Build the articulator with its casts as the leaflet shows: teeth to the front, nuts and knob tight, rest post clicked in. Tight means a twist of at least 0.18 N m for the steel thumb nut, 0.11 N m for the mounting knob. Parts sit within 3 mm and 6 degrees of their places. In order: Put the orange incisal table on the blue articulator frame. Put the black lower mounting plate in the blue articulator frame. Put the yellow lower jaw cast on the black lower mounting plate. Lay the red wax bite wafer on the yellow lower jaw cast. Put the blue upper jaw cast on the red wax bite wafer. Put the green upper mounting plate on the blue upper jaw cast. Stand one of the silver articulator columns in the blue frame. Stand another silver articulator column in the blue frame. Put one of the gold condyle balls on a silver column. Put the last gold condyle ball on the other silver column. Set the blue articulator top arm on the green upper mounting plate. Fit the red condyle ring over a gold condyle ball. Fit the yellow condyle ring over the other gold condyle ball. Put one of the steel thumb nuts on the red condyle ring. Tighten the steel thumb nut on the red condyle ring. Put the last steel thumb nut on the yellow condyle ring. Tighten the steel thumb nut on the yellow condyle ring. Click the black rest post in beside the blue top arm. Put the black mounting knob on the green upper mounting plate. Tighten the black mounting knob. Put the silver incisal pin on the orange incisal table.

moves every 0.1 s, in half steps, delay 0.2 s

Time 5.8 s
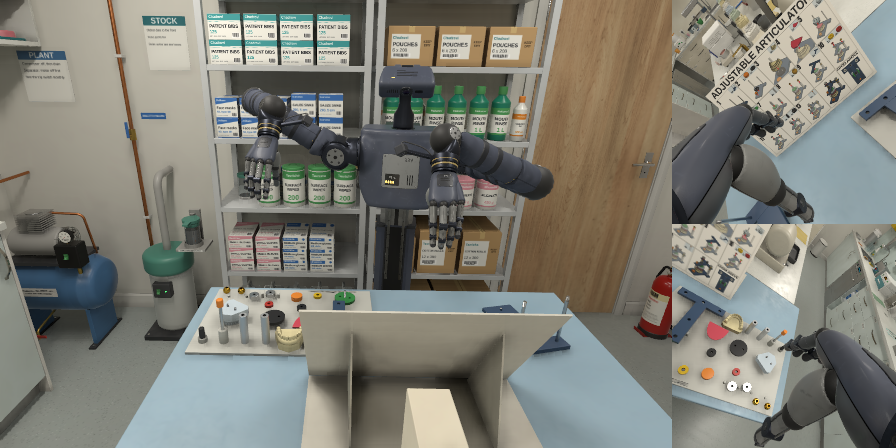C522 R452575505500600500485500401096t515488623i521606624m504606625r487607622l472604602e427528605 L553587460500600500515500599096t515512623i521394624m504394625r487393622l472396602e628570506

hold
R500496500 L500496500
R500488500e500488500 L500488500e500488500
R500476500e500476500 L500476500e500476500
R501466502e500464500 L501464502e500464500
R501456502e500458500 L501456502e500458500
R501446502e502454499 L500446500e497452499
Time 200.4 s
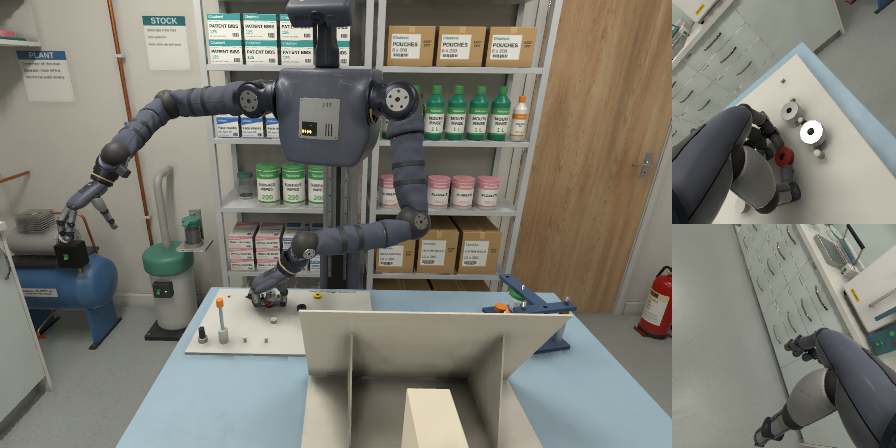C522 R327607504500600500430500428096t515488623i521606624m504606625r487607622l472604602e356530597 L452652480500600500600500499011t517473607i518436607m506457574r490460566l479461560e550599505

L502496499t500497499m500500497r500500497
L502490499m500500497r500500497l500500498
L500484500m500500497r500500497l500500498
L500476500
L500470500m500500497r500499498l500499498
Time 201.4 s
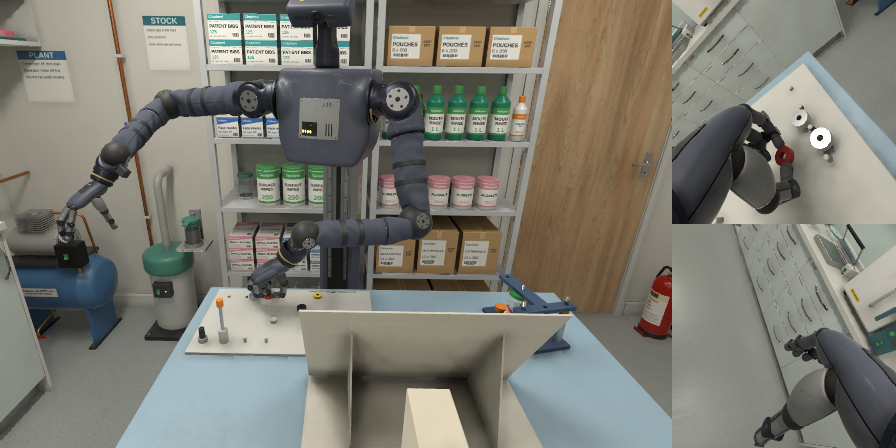C522 R327607504500600500430500428096t515488623i521606624m504606625r487607622l472604602e356530597 L452645480500600500600500499009t518471606i518436608m506456565r490459558l479460553e551598503

hold
hold
L507486496
L517472490
L537464475500496500500
L554462465500494500500
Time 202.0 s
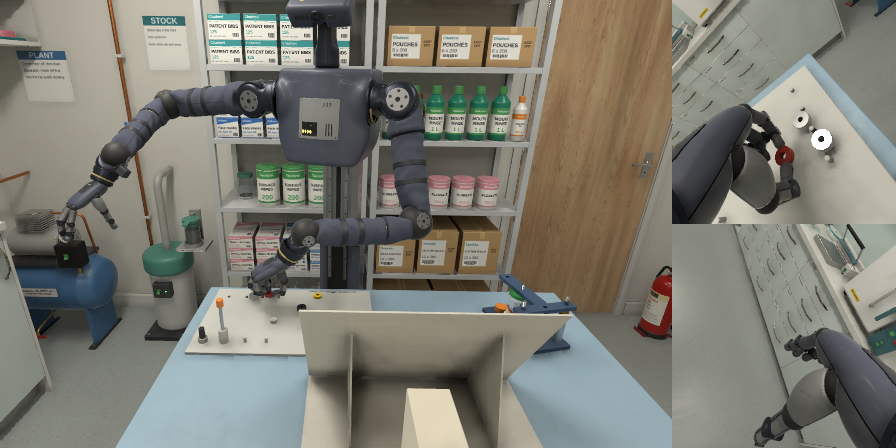C522 R327607504500600500430500428096t515488623i521606624m504606625r487607622l472604602e356530597 L452644480500600500600500499010t518471606i518436608m506456564r490459558l478459552e551598503

L572462456500494500500
L584464449500494500500
L590468448500494500500
L591470449500492500500
L592472451500492500500
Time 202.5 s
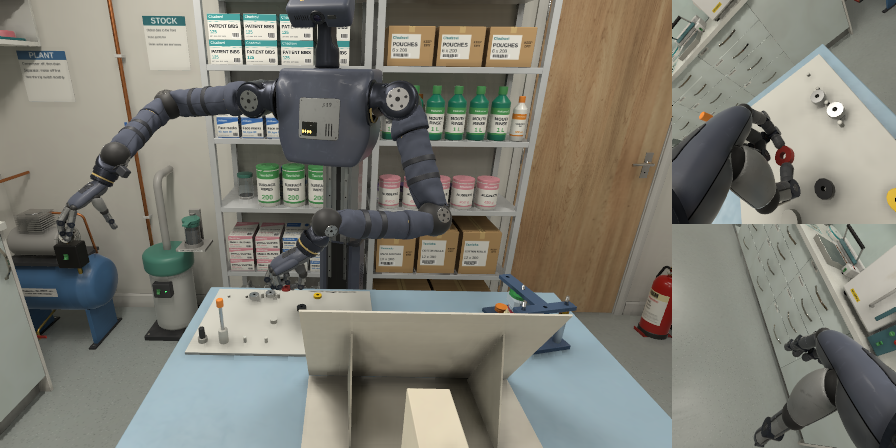C522 R327607504500600500430500428096t515488623i521606624m504606625r487607622l472604602e356530597 L467633470500600500600500503010t518471606i518436608m506455564r490459557l478459552e564593499

L596474453500492500500
L597476455500492500500
L598476457502492499500e567458511
L599478459502492499500
L600478460500492500500
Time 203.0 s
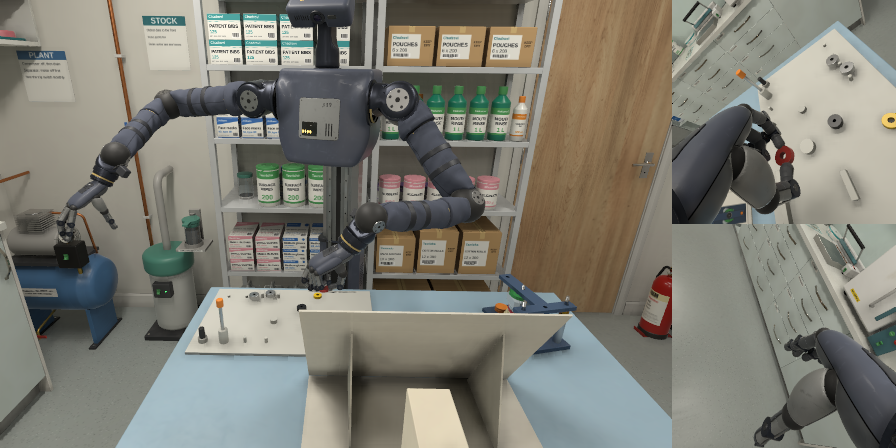C522 R327607504500600500430500428096t515488623i521606624m504606625r487607622l472604602e356530597 L492626457499600499599501511010t518471606i518436608m506455564r490459557l478459552e584582498

L599480463500492500500
L601480466500492500500
L602480468500490500500
L604482472500490500500
L604484474500492500500
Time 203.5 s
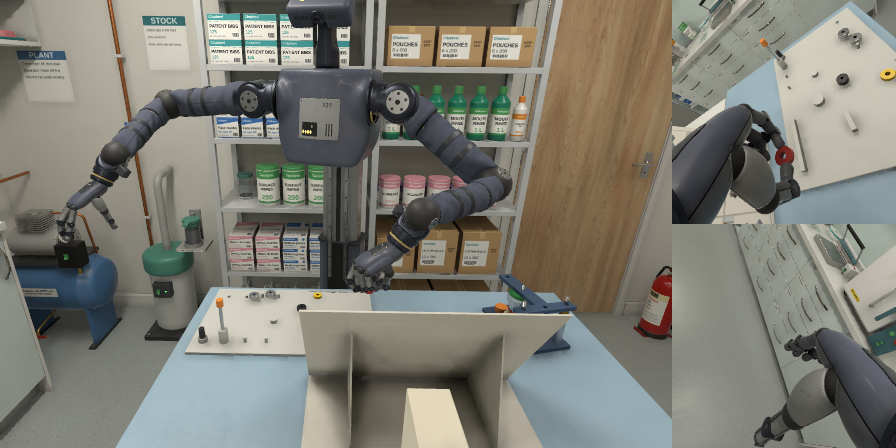C522 R327607504500600500430500428096t515488623i521606624m504606625r487607622l472604602e356530597 L516621448499600499598501517010t518471606i518436608m506455564r490459557l478459552e601568502

L605484476500492500500
L607484479502490499500
L607486484502490499500
L607486487500492500500e526448524
L608486488500492500500e520464530
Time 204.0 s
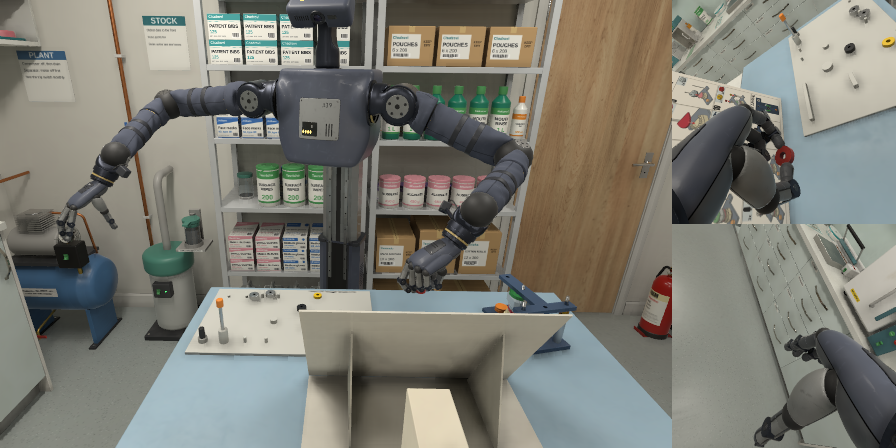C522 R327607504500600500430500428096t515488623i521606624m504606625r487607622l472604602e356530597 L547615440499600499596501527010t518471606i518436608m506455564r490459557l478459552e613552508

L609488495500490500500
L608490497499490498500
L609492502501492497500
L610494503502492499500
L609496506502490499500e501512521
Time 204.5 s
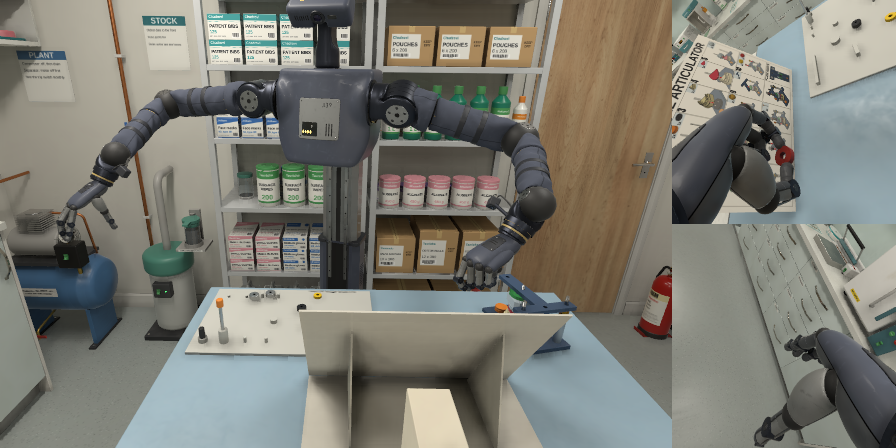C522 R327607504500600500430500428096t515488623i521606624m504606625r487607622l472604602e356530597 L573612437498600499594502534010t518471606i518436608m506455564r490459557l478459552e618544517

L608498509502490499500e501506513
L607500514502492499500e500504512
L606504517502492499500e500502504
L603510519502492499500
L596514519501492497500t500498499i500505497r500499500
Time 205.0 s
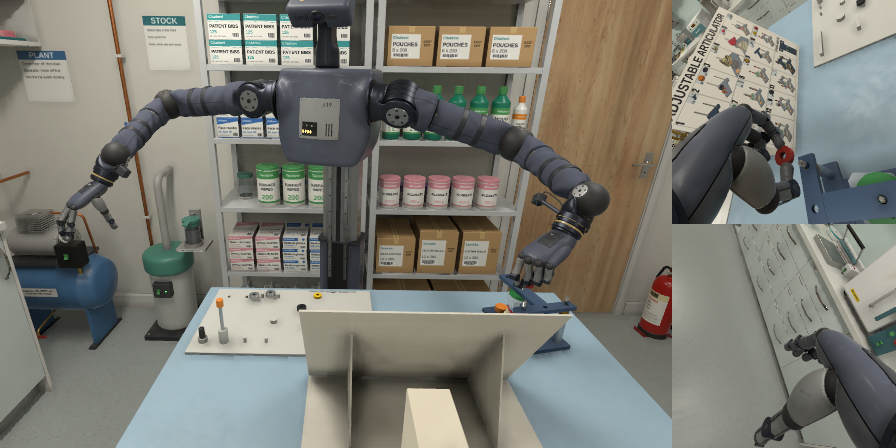C522 R327607504500600500430500428096t515488623i521606624m504606625r487607622l472604602e356530597 L602610438499600499591502542010t518471606i518436608m506455564r490459557l478459552e619547522

L576520517501492497500
L555526513
L531528509500498500500
L512524504
L503516501
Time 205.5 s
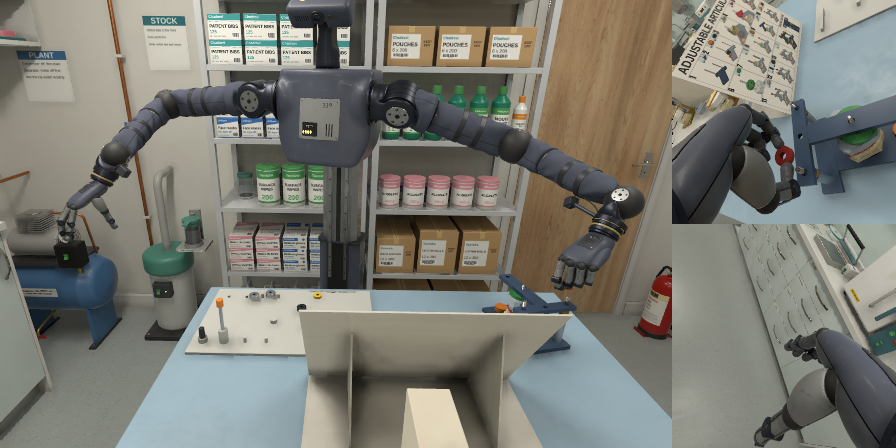C522 R327607504500600500430500428096t515488623i521606624m504606625r487607622l472604602e356530597 L626614442499600499588502548010t518471606i518437607m506455564r490458557l478459552e618549520

L500508500
L500504500
hold
hold
hold
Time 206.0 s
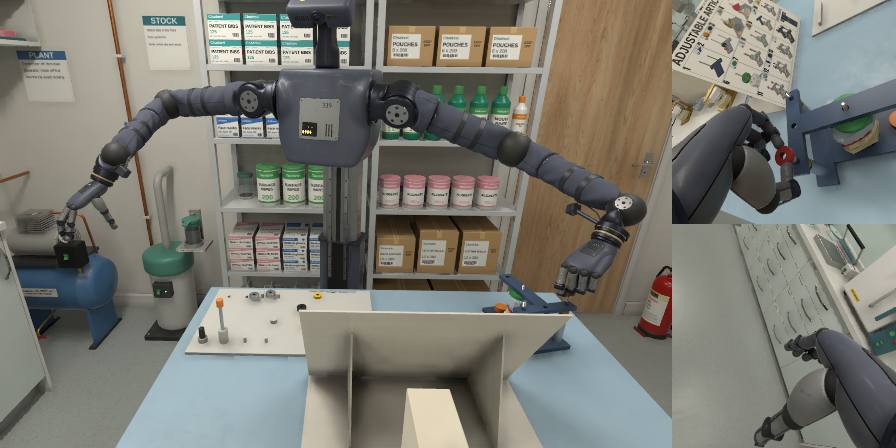C522 R327607504500600500430500428096t515488623i521606624m504606625r487607622l472604602e356530597 L629618443499600499587502548010t518471606i518437607m506455564r490458558l478459552e617550519

L499500498502500499500
L498504497e500492493
L498504497
L500504500
L500506500
L500506500
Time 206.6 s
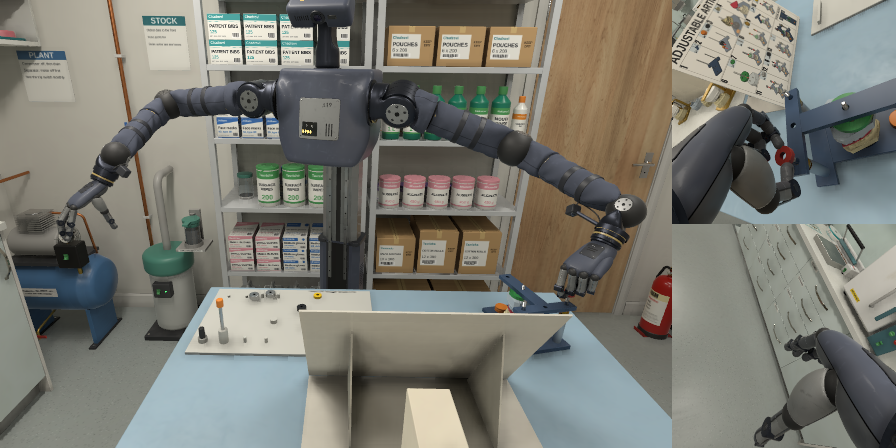C522 R327607504500600500430500428096t515488623i521606624m504606625r487607622l472604602e356530597 L629619443499600500588501548010t518471606i518437607m506455564r490458558l478459552e617549518

L500504500
L500504500
L500506500
L500508500
L498510501
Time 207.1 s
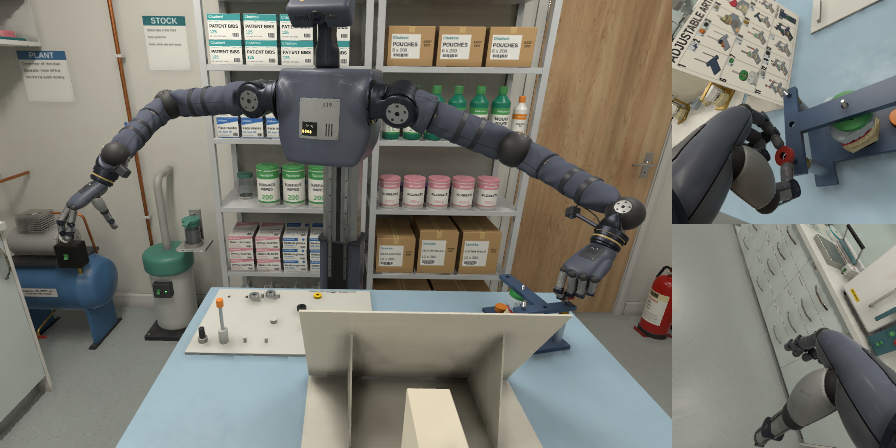C522 R327607504500600500430500428096t515488623i521606624m504606625r487607622l472604602e356530597 L629620443499600499587501548010t518471606i518437607m506455564r490458558l478459552e617550517

L500512500
L500512500
L500510500
L500510500
L500512500
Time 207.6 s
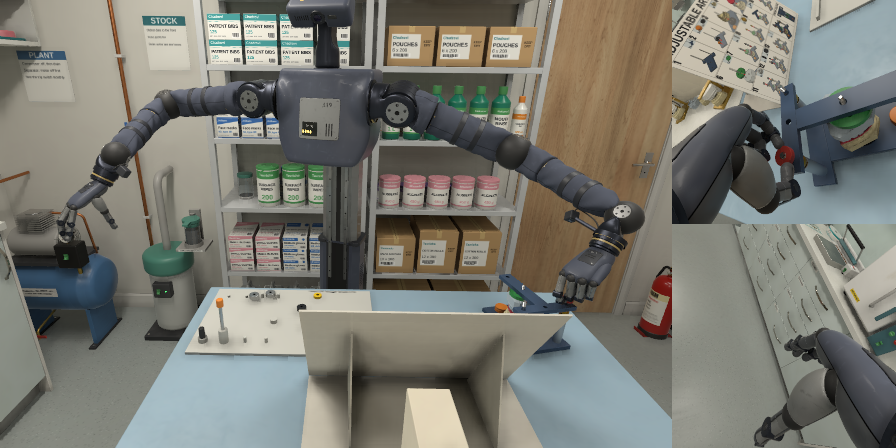C522 R327607504500600500430500428096t515488623i521606624m504606625r487607622l472604602e356530597 L628623443499600499587501549010t518471606i518437607m506455564r490458558l478459552e616552516

L500512500503500501500
L500506500
hold
hold
Lt499499500i500503499
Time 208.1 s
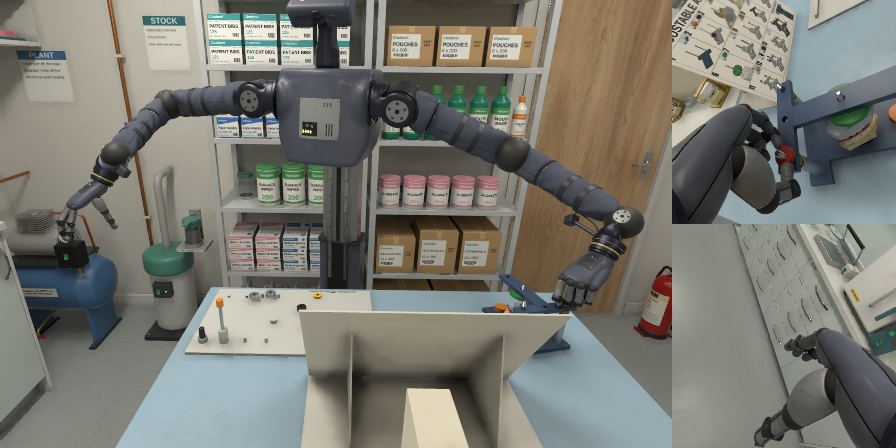C522 R327607504500600500430500428096t515488623i521606624m504606625r487607622l472604602e356530597 L628625443499600500587501549009t518471606i518437607m506455564r490458558l478459552e615553515

L500498500t500499500i500501500
L500496500t500501500i500499500
L500492500t500503500i500498500
L496478500t500504501i500497500
L490464499t500505501i500496500
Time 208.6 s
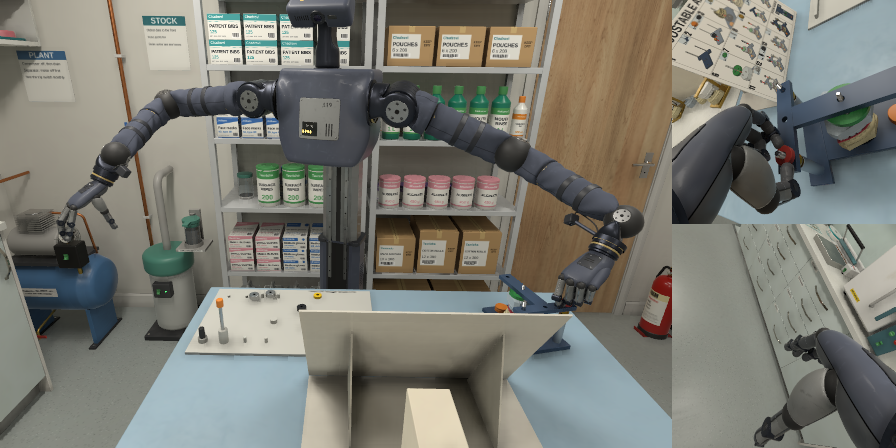C522 R327607504500600500430500428096t515488623i521606624m504606625r487607622l472604602e356530597 L628625443499600500587501549010t518471607i518436607m506455564r490458558l478459552e615553515

L472452501t499505500i499495500m500501504r500502503l501502502
L451446500t499503499i499496500m500500506r500503504l501502503
L423452500i499497500m500500506r500501506l501502503
L402464501m500500506l500500505e507496542
L393478504r500499503l500500503e504500537
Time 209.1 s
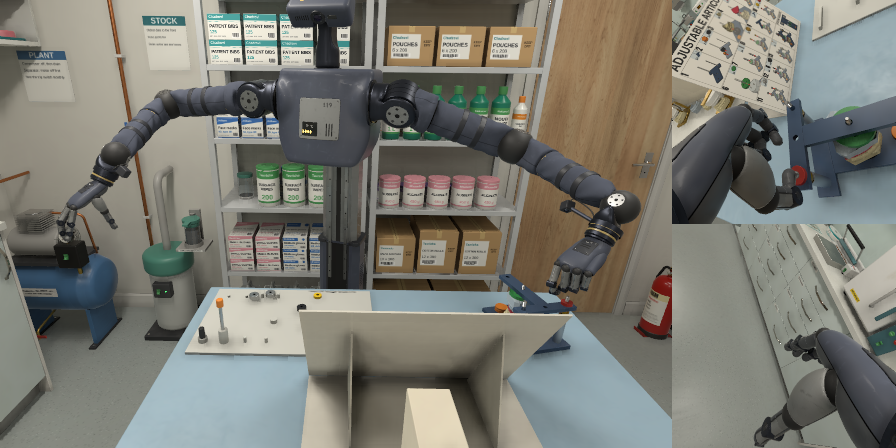C522 R327607504500600500430500428096t515488623i521606624m504606625r487607622l472604602e356530597 L623615443499600500587500548020t517478607i517430607m506456568r490460560l479461554e618548521

L390490508r500500502l500500503e503500528
L389500514m500500501r500500502e502502522
L390504515e500502516
L390508520e501500509
L391510522e501496502
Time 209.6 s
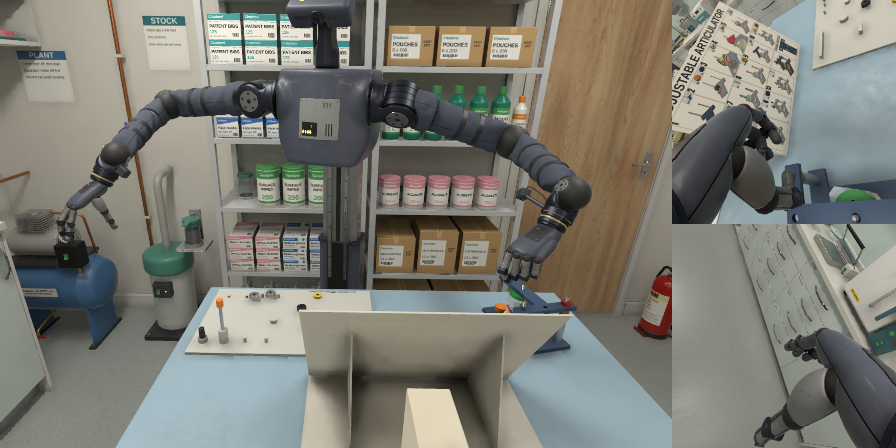C522 R327607504500600500430500428096t515488623i521606624m504606625r487607622l472604602e356530597 L595610445500600500587500549021t517478607i517428607m506456574r490460566l479461559e620547530

L392514526e497510502
L394516529e495516499
L393518532e497510490
L396520533500500500500
L398522536
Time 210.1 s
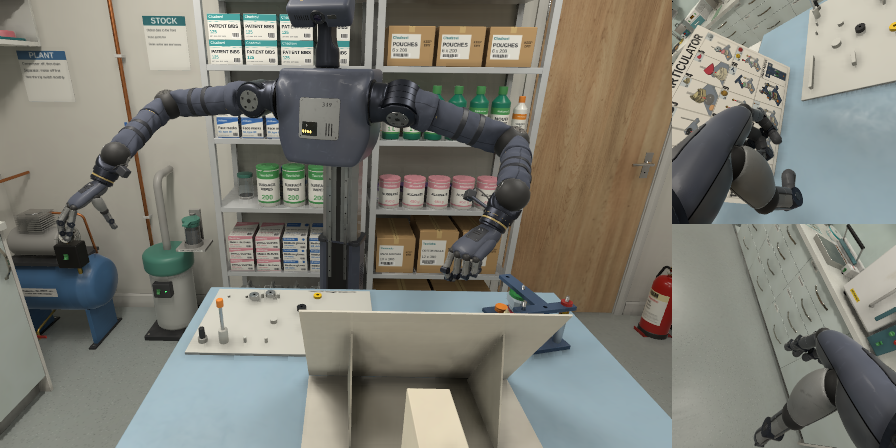C522 R327607504500600500430500428096t515488623i521606624m504606625r487607622l472604602e356530597 L566613451500600501587500549021t517478607i517428607m506456574r490460566l479461559e619549531

L397524539
L398524541e485534472
L402526543e471572492
L401528546e456600508
L403528548
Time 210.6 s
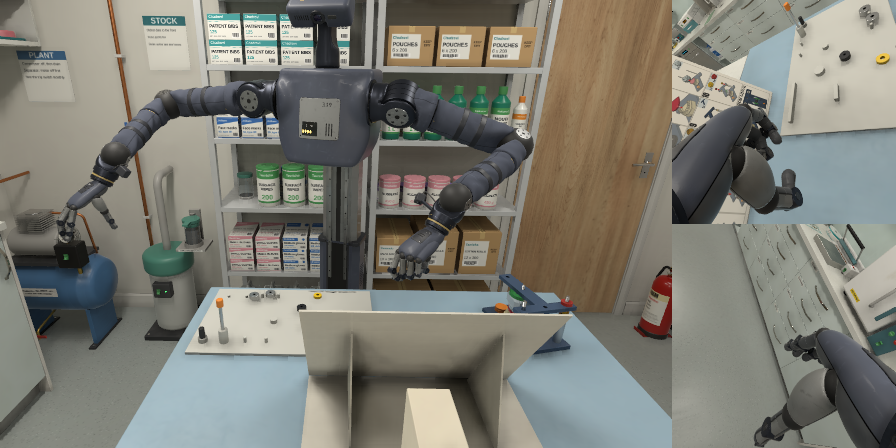C522 R327607504500600500430500428096t515488623i521606624m504606625r487607622l472604602e356530597 L538619461500600501587499548021t517478607i517428607m506456574r490460566l479461559e618550522

L404530549
L405532548
L406534550
L407536552
L410540552
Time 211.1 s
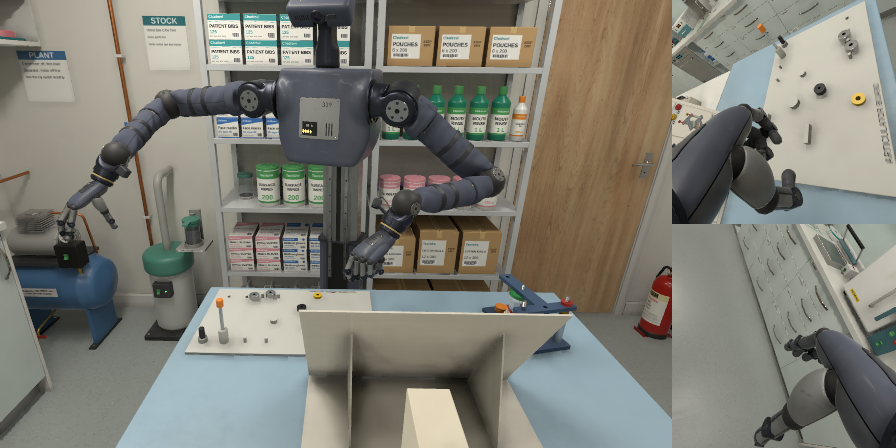C522 R327607504500600500430500428096t515488623i521606624m504606625r487607622l472604602e356530597 L513627474500600501587500549021t517478607i517428607m506456574r490460566l479461559e603577526

L415542552
L426544547
L440546539
L462540526
L481530514
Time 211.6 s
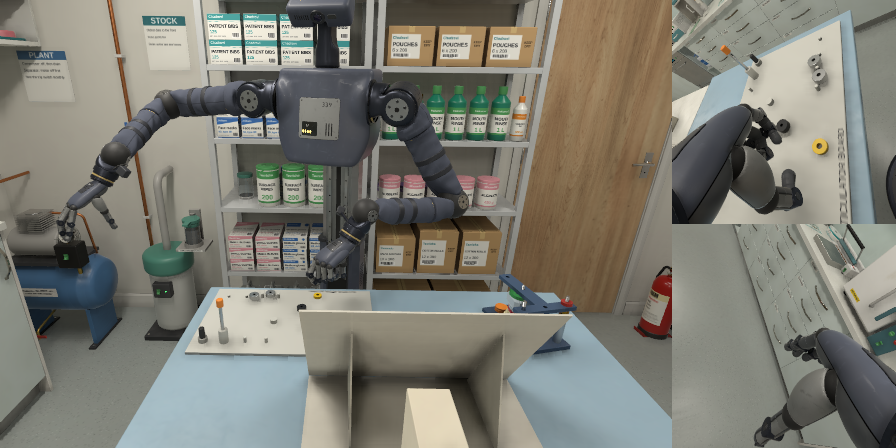C522 R327607504500600500430500428096t515488623i521606624m504606625r487607622l472604602e356530597 L490638488500600501587500549021t517478607i517428607m506456574r490460566l479461559e582594534

L494516506
hold
L502500499
hold
L500502500
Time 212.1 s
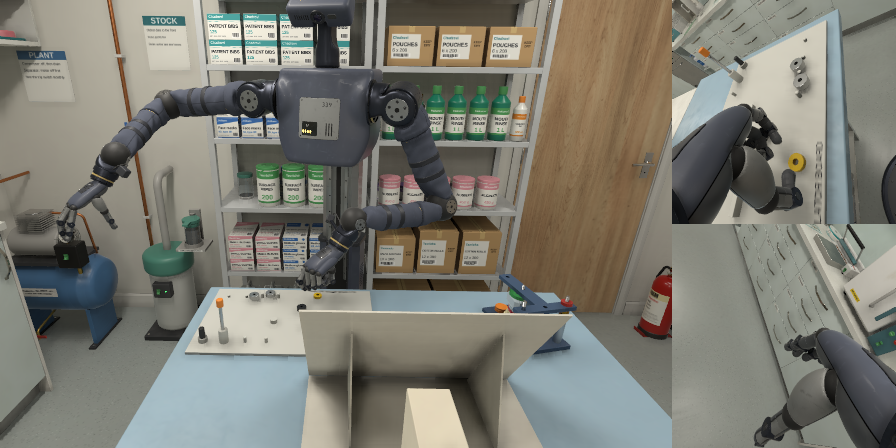C522 R327607504500600500430500428096t515488623i521606624m504606625r487607622l472604602e356530597 L484645492500600501587500549021t517478607i517428607m506456574r490460566l479461559e577597538

L500512500
L503522501499500498500
L504528502
L503528501
L501522502
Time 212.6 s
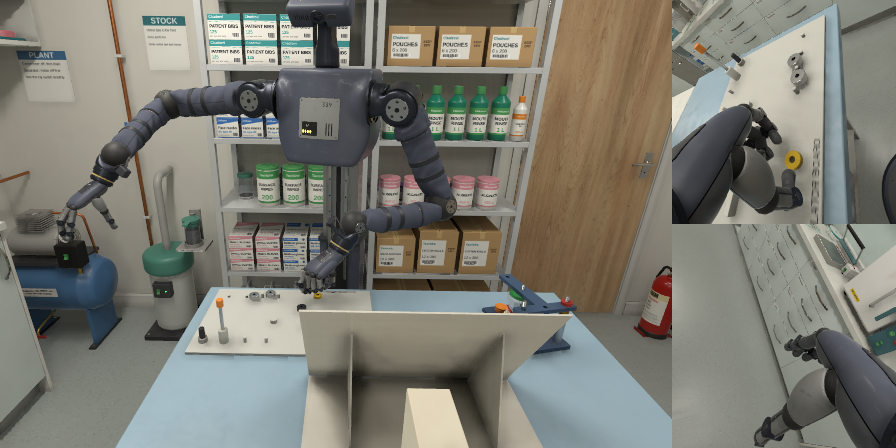C522 R327607504500600500430500428096t515488623i521606624m504606625r487607622l472604602e356530597 L484647492500600500587500549021t517478607i517428607m506456574r490460566l479461559e577597538

L500514500
L500508500
hold
hold
L500502500t500496500i500504501
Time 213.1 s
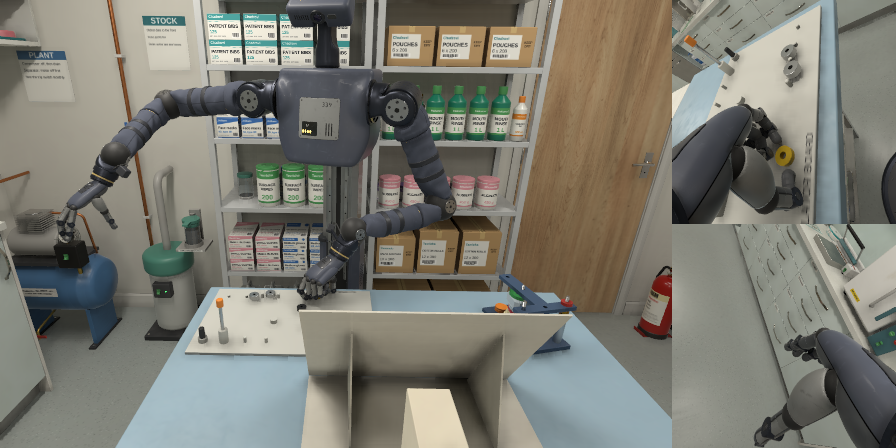C522 R327607504500600500430500428096t515488623i521606624m504606625r487607622l472604602e356530597 L485652492500600500587500549021t517478607i517428607m506456574r490460566l479461559e577597539

Lt500495500
Li500505501
L503504501i500505500
L503504501t500498500i500505500
Li500505500
Lt500497500i500505501
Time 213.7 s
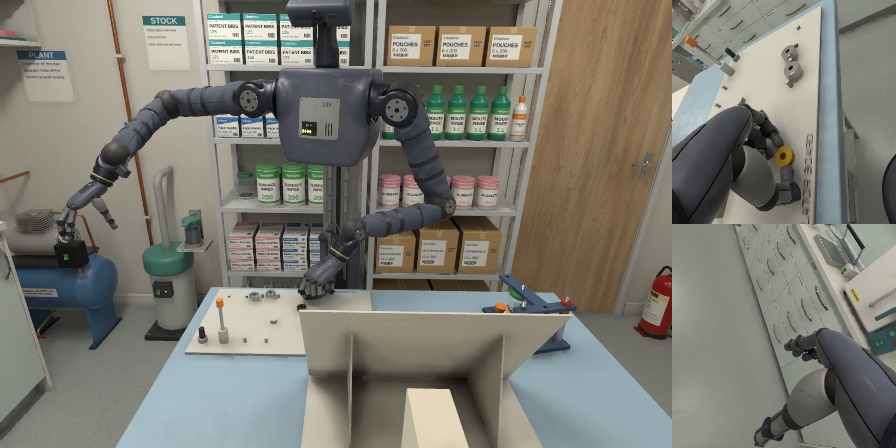C522 R327607504500600500430500428096t515488623i521606624m504606625r487607622l472604602e356530597 L484652492500600500587500549012t517473607i517435607m506456574r490460566l479461559e577597539

Lt500501500i500501500
Lt500498499i500502499m500500499r500500499l500500499
Lt501497498m500500497r500500497l501500497
L501500502t501496499i501504499
L501496502m500500497r500500497l501499497
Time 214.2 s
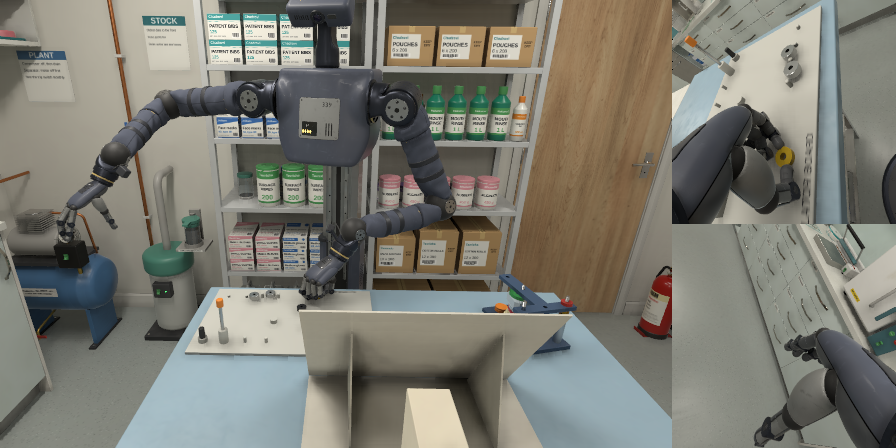C522 R327607504500600500430500428096t515488623i521606624m504606625r487607622l472604602e356530597 L484652492500600500587500549010t517472606i518438607m506456573r490460566l479461559e577597539

L500490500t500497499m500500497r500500497
L502484499m500500497r500500497l500500498
L502476499500498500500m500500497r500500497l500500498
L500472500
L500472500m500500497r500499498l500499498
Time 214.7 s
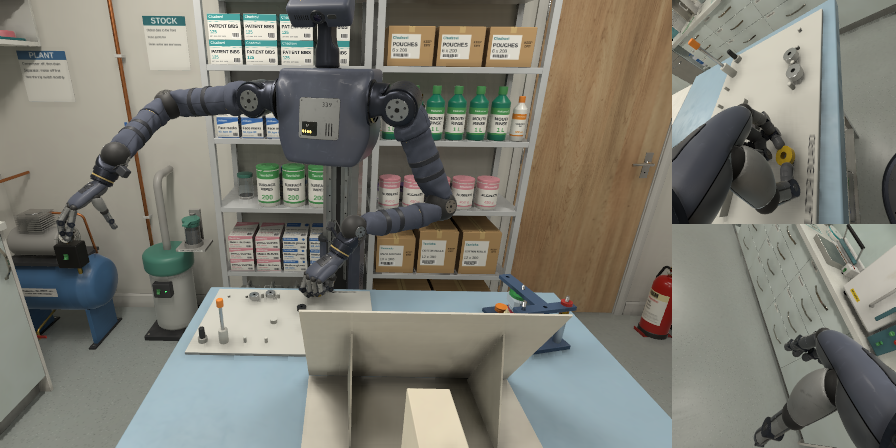C522 R327607504500600500430500428096t515488623i521606624m504606625r487607622l472604602e356530597 L485650492500600500587500549008t518470607i518437608m506456569r490460561l479460555e577597539

L500476500
L500486500
Lm500499499r500499499l500499499
hold
hold
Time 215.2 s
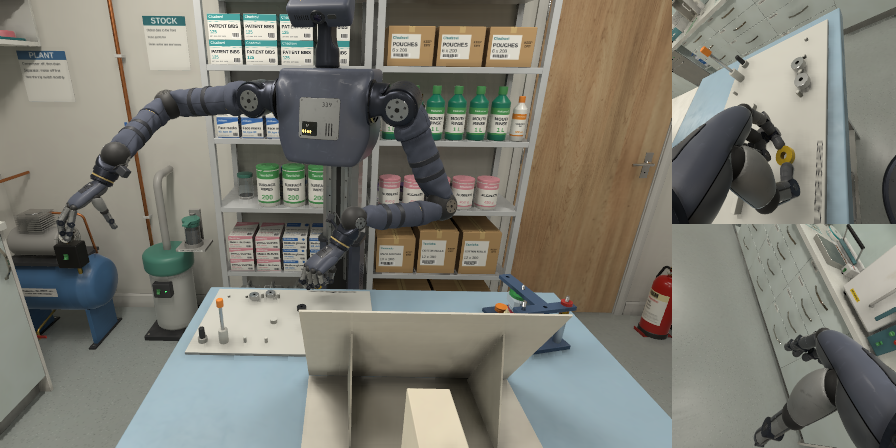C522 R327607504500600500430500428096t515488623i521606624m504606625r487607622l472604602e356530597 L485644492500600500587500549008t518470607i518437608m506456565r490459558l479460552e577597538

L507486496
L514470489
L531458474500498500500
L549454461
L568452450500496500500e554468470
L580454442500496500500e563458469
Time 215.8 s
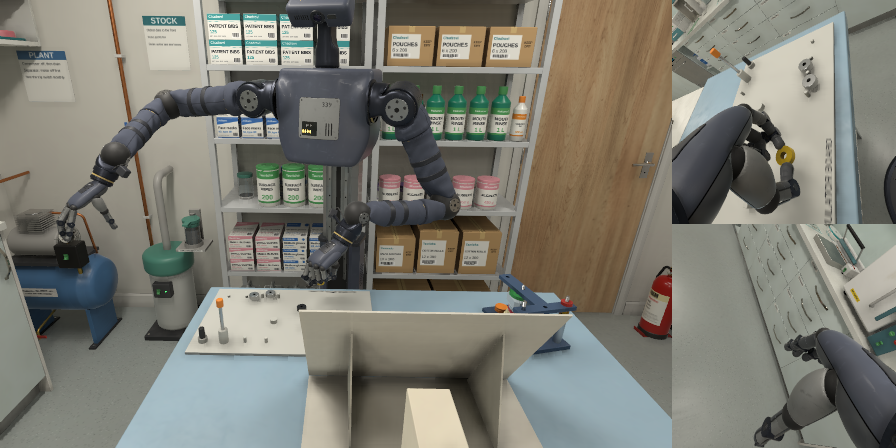C522 R327607504500600500430500428096t515488623i521606624m504606625r487607622l472604602e356530597 L488639489500600500587500550009t518470607i518437608m506455564r490458558l478459552e580596536

L586458441500494500500
L587462440500494500500
L590466440500494500500
L591468442500494500500
L592470444500494500500
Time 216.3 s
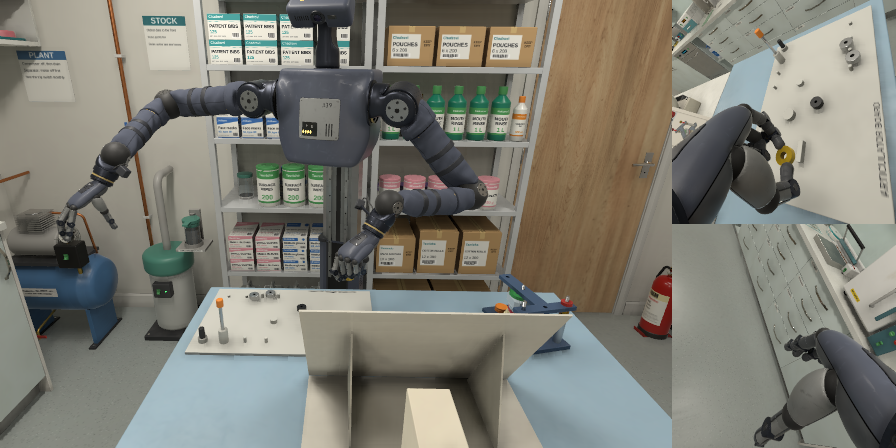C522 R327607504500600500430500428096t515488623i521606624m504606625r487607622l472604602e356530597 L508627474500600500584500554009t518470607i518437608m506455564r490458558l478459552e597583528

L596472446500494500500e557414489
L597474448500494500500e551414495
L596474451500494500500e541418498
L597474452500494500500e532430506
L601476455500494500500e522450517
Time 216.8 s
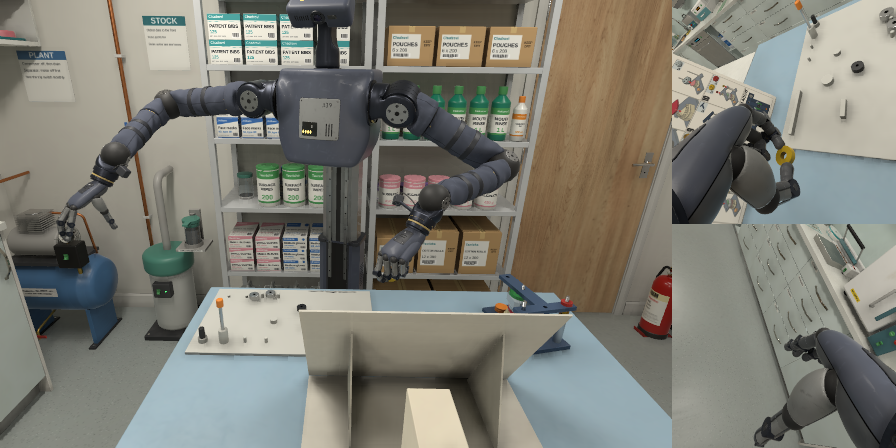C522 R327607504500600500430500428096t515488623i521606624m504606625r487607622l472604602e356530597 L531620461500600500582500558009t518470607i518437608m506455564r490458558l478459552e613561524

L603478458500494500500e511478526
L604480463500494500500
L606484466502494499500
L607486468501492497500
L608490470499492498500
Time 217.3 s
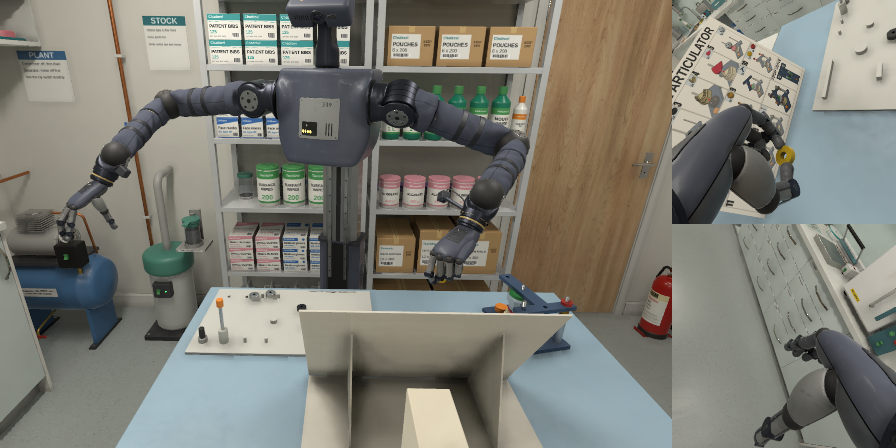C522 R327607504500600500430500428096t515488623i521606624m504606625r487607622l472604602e356530597 L560613447499600499578501562009t518470607i518437608m506455564r490458558l478459552e618550529

L608494474500494500500
L607500479500494500500e499502498
L600508484502494499500e501496495
L581520491501494497500
L559528492
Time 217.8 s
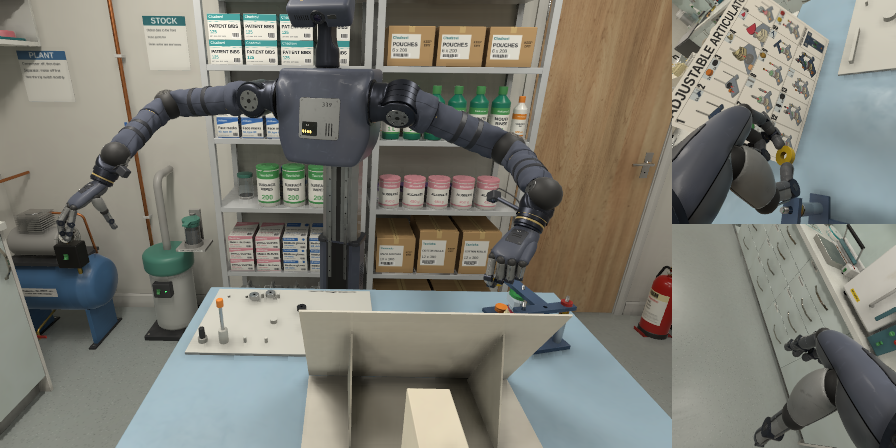C522 R327607504500600500430500428096t515488623i521606624m504606625r487607622l472604602e356530597 L588610439499600499574502567009t518470607i518437608m506455564r490458558l478459552e618552531

L533530496
L512526497
L502516499500498500500i500505498
L500508500
hold
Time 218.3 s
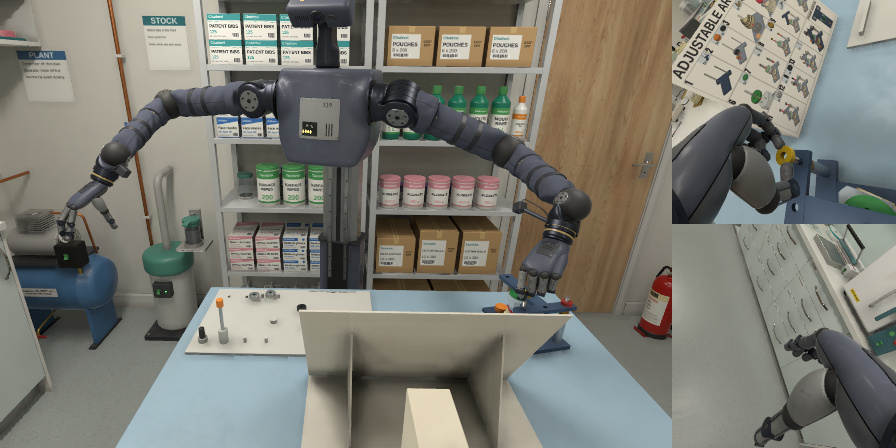C522 R327607504500600500430500428096t515488623i521606624m504606625r487607622l472604602e356530597 L602616438499600500572501569009t518470607i518437608m506455564r490458558l478459552e617554529

hold
hold
L498502501
L497506499497500499500
L499508498
L499506498
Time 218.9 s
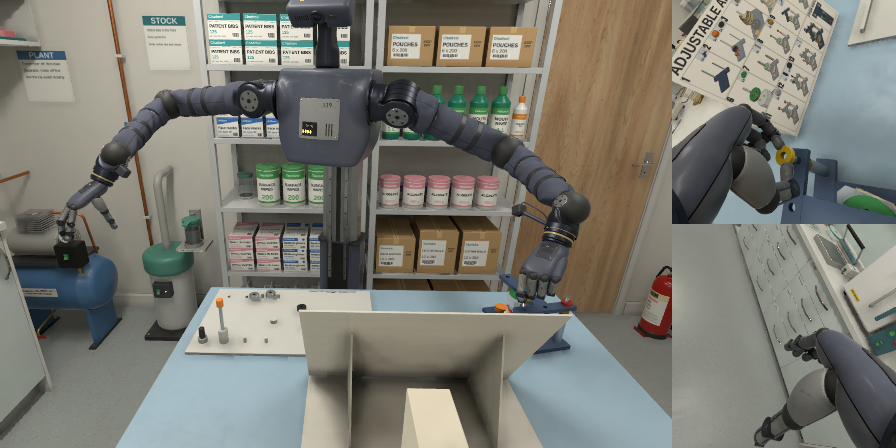C522 R327607504500600500430500428096t515488623i521606624m504606625r487607622l472604602e356530597 L602618438499600500572501570009t518470607i518437608m506455564r490458558l478459552e617555529

L500504500
L500504500
L500506500
L500506500
L500506500
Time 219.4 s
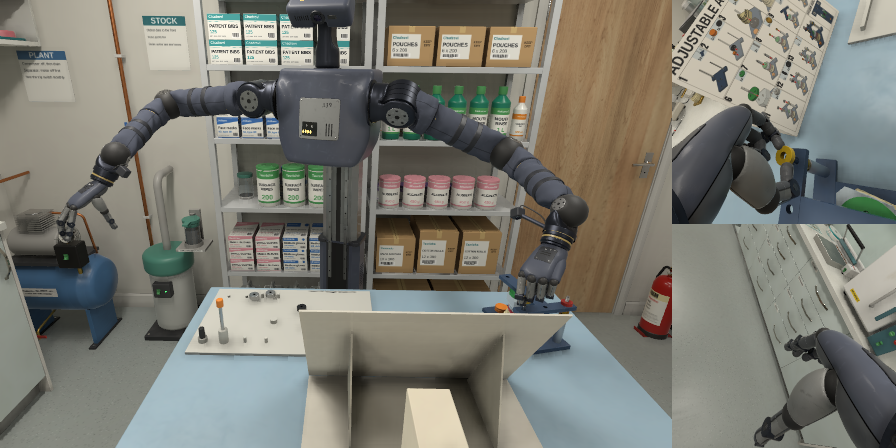C522 R327607504500600500430500428096t515488623i521606624m504606625r487607622l472604602e356530597 L602620437500600498572501570009t518470607i518437608m506455564r490458558l478459552e617556529

L500508500
L500510500
L500510500
L500510500t499498499i501505497
L500510500
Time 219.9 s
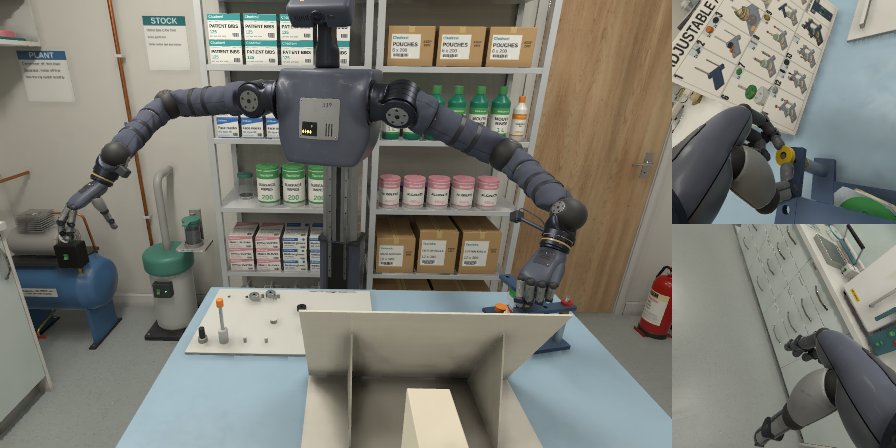C522 R327607504500600500430500428096t515488623i521606624m504606625r487607622l472604602e356530597 L602622437500600498572501570009t518470607i518437608m506455564r490458558l478459552e616556529

L500510500
L501512502
L500510500
hold
hold
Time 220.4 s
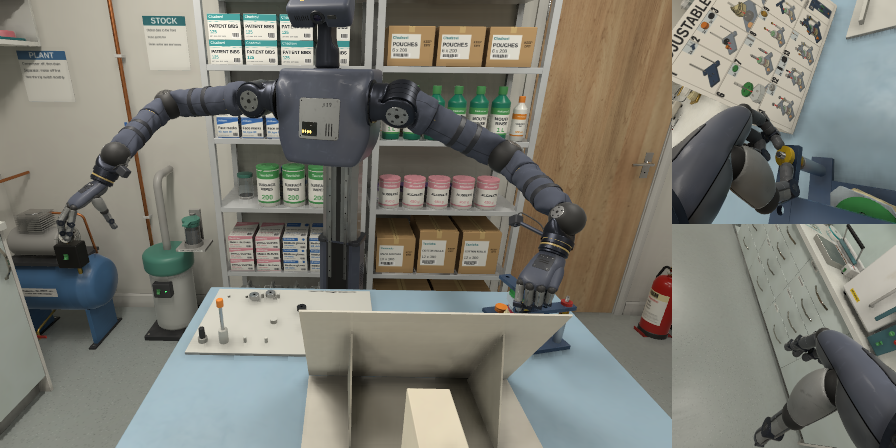C522 R327607504500600500430500428096t515488623i521606624m504606625r487607622l472604602e356530597 L602625437500600498572501570009t517470607i518437607m506455564r490458558l478459552e616558529

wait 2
Lt500499499i501504498
Li500501500
L500496500t500501500i500499500
L500492500t500502500i500498500
L500484500t500504501i500497500
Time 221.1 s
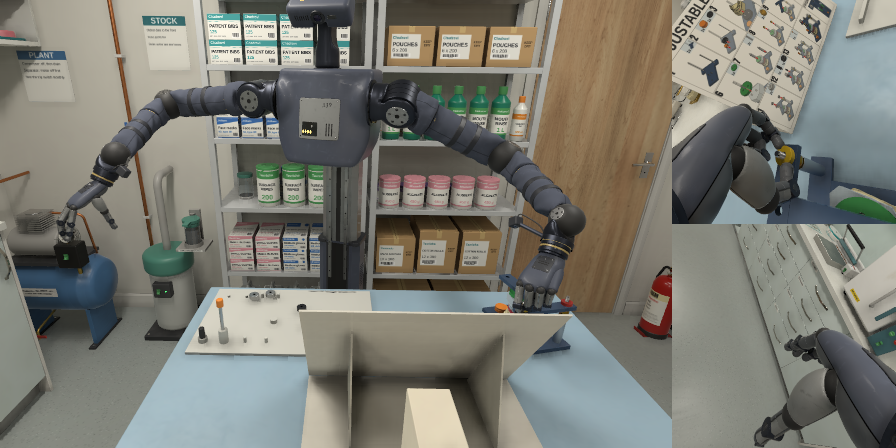C522 R327607504500600500430500428096t515488623i521606624m504606625r487607622l472604602e356530597 L602625437500600498572501570009t517470607i518437607m506455564r490458558l478459552e615558528

L500474500t499505501i499496499
L500460500t499504500i499495500m500501504r500500502l500500502e510476505
L500450500m500500506l500501503
L500452500t500501499m500500506r500501506
L500462500i500499500m500500505l501503504
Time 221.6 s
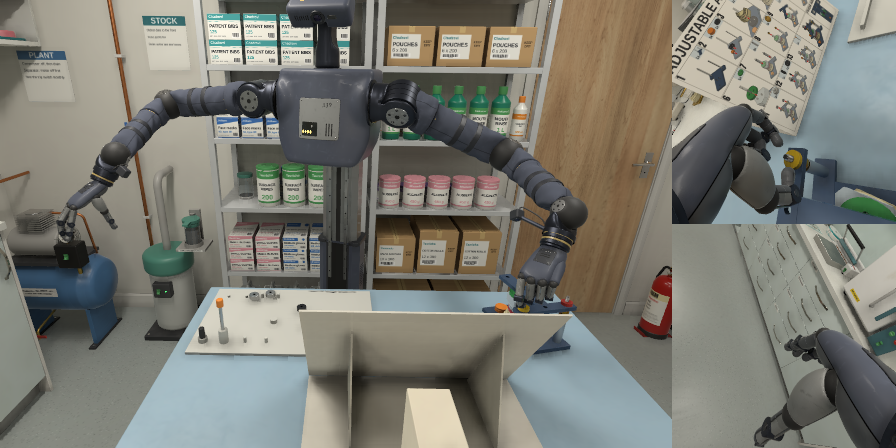C522 R327607504500600500430500428096t515488623i521606624m504606625r487607622l472604602e356530597 L602619437500600498572501570017t517476608i517432607m506456565r490458558l478459552e617555529

L500480500m500501504r500501505l501502503
L500494500r500500502l501501503
Lr500500502
hold
Ll500500501
